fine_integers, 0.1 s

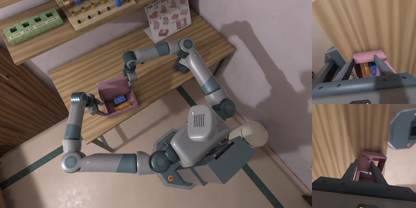R 606 81 164, 4 13 -99, -97 25 -1, 49. L 593 328 79, -7 -26 -96, 97 -25 0, 76. Base. Camera 41 302 1205, 30 -24 -92, -61 -79 1
60617,8062,16399,-18528,23926,1186,4865,59319,32753,7928,23332,18131,-3226,7598,0,0,0

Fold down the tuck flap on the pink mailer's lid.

59821,5185,21008,-18710,24173,1007,3465,59292,32768,6820,23471,18122,-3043,7625,6,-10,-1
